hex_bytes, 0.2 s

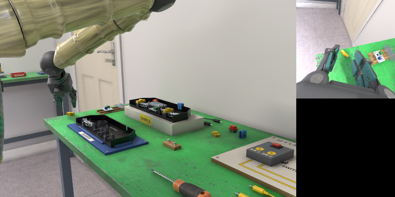R -346 276 1224, -3 74 67, 100 0 5, 45. Camera 350, -1 22 97, 100 4 0

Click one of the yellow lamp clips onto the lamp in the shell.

85C7FE86D609A429A883D
